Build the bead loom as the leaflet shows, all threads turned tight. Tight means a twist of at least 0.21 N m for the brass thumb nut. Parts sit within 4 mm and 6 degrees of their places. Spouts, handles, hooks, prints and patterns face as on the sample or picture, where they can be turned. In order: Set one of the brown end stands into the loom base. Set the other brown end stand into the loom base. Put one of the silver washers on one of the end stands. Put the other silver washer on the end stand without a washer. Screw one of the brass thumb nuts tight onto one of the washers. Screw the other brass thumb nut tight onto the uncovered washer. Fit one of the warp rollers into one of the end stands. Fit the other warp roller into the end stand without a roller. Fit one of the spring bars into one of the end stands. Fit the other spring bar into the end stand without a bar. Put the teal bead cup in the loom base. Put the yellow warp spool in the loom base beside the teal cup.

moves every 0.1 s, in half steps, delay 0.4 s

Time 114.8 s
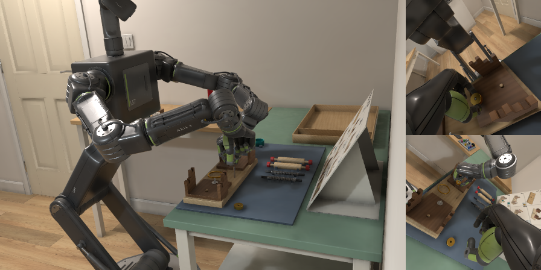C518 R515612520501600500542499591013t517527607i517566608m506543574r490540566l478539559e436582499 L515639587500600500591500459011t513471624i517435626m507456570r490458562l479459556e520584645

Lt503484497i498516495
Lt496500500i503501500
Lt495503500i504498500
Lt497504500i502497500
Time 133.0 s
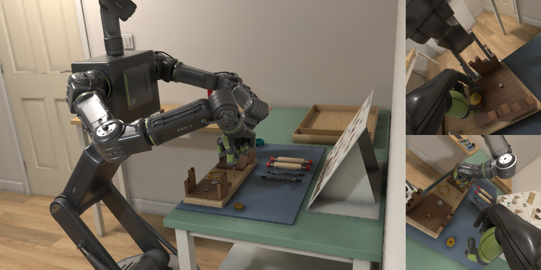C518 R516612520501600500542499591013t517527607i517566608m506543574r490540566l478539559e436582499 L515639587500600500592500460006t502468625i529438626m507456570r490458562l479459556e520584645

Lt511501500i489499500
Lt506493499i495507499
Lt503486498i500514498
Lt502485497i502516497
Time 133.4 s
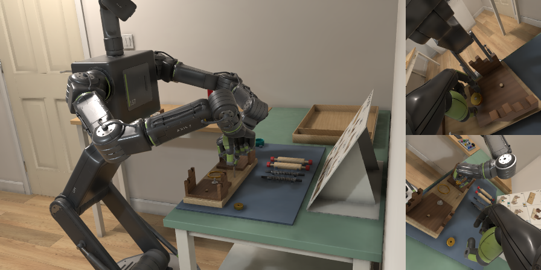C518 R515612520501600500542499591013t517527607i517566608m506543574r490540566l478539559e436582499 L515639587500600500591500459014t505473624i526433626m507456570r490458562l479459556e520584645

Lt498487497
Lt497487496i503514496
Lt497486496i504515496
Lt497485496i505515495
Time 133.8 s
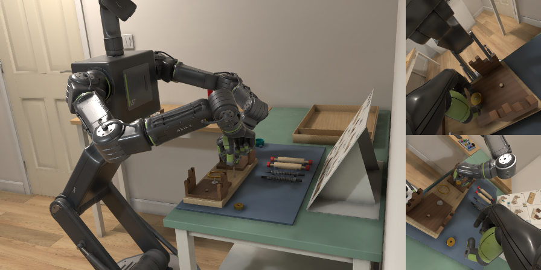C518 R515612520501600500542499591013t517527607i517566608m506543574r490540566l478539559e436582499 L515639587500600500591500459013t516472624i515434625m507456570r490458562l479459556e520584645

Lt497485497i505516496
Lt496484497i504516496
Lt497483497i502517496
Lt498483497i501517495
Lt499483497
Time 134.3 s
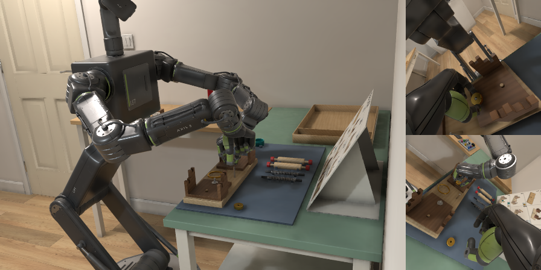C518 R515612520501600500542499591013t517527607i517566608m506543574r490540566l478539559e436582499 L515639587500600500591500459011t513471624i518434626m507456570r490458562l479459556e520584645

Lt492497499i504503499
Lt491500499i504498500
Lt493501499i503497500
Lt501505499i497494500
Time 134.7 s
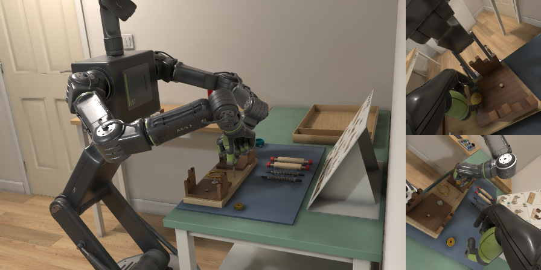C518 R515612520501600500542499591013t517527607i517566608m506543574r490540566l478539559e436582499 L515639587500600500592500460008t508469625i527437627m507456570r490458562l479459556e520584645

Lt510507500i490493500
Lt515507500i485493500
Lt513504500i487497500
Lt508497499i493504499
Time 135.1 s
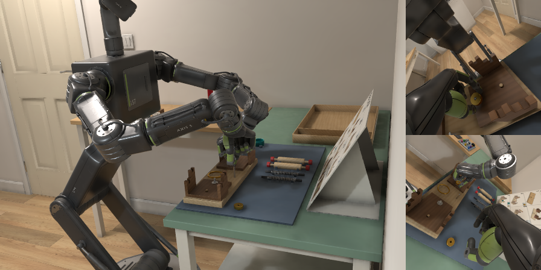C518 R515612520501600500542499591013t517527607i517566608m506543574r490540566l478539559e436582499 L515639587500600500591500460006t499468624i532438626m507456570r490458562l479459556e520584645

Lt503489498i498512498
Lt502485497i501516497
Lt498486497i502515497
hold
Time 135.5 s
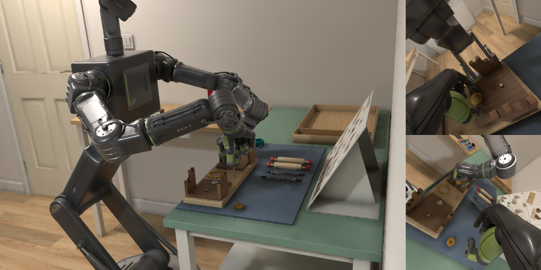C518 R515612520501600500542499591013t517527607i517566608m506543574r490540566l478539559e436582499 L515639587500600500591500459017t513475624i518430626m507456570r490458562l479459556e520584645

Lt497487497i503514496
Lt498486497i504515496
Lt497486496i504515495
Lt497485496i505515495
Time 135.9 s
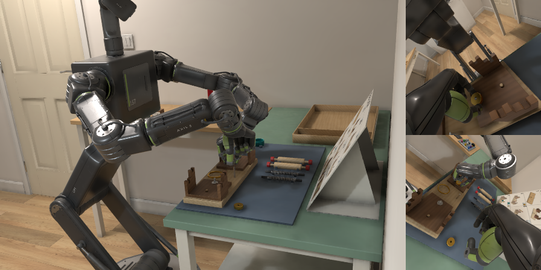C518 R515612520501600500542499591013t517527607i517566608m506543574r490540566l478539559e436582499 L515639587500600500591500459012t515472624i515434626m507456570r490458562l479459556e520584645

Lt497484496i504516495
Lt498484497
Li500516496
Lt501488498i499513497
Lt497494498i501506498
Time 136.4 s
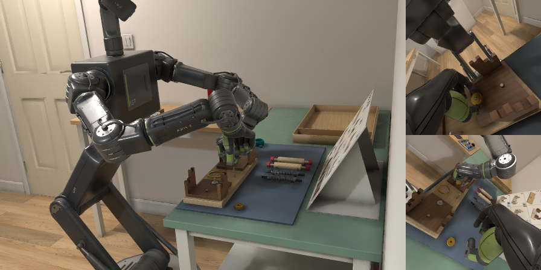C518 R515612520501600500542499591013t517527607i517566608m506543574r490540566l478539559e436582499 L515639587500600500591500460010t511471624i521435626m507456570r490458562l479459556e520584645

Lt493501499i503500499
Lt492502499i503498499
Lt498504500i499496500
Lt506505500i493495500
Lt512505500i489496500
